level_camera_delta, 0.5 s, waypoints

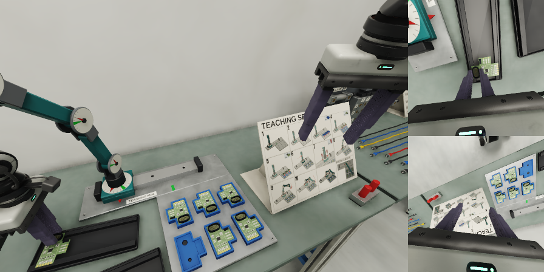R 251 197 301, 3 98 20, -99 0 15, 78. L -414 492 250, 0 100 0, 25 0 -97, 20. Base. Head -15 34. Camera 527, 0 55 83, 100 0 0

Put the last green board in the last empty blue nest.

R500500500 L506473451500499499480
